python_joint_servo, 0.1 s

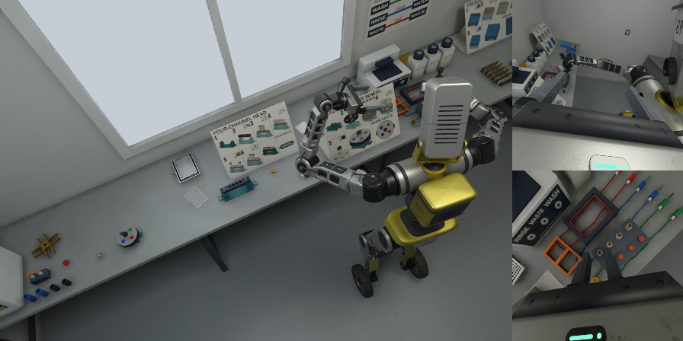R joints 51 51 -45 89 -140 83 54, 573 -388 166, 45 -25 -85, -49 -87 0, 25. L joints 72 38 -15 108 -56 82 -11, 346 98 559, -5 -97 -25, -100 5 3, 110. Torso joints 455. Base. Camera -510 678 1629, 55 -4 -83, -29 -95 -15
right.servo_j([0.896, 0.883, -0.787, 1.545, -2.436, 1.448, 0.945])
right.gripper.move(0.025)
left.servo_j([1.251, 0.657, -0.264, 1.887, -0.981, 1.431, -0.194])
left.gripper.move(0.110)
torso.move(0.455)
base.move(0.000, 0.000, 0.000)

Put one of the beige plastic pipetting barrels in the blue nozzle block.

right.servo_j([0.839, 0.880, -0.804, 1.531, -2.474, 1.376, 0.971])
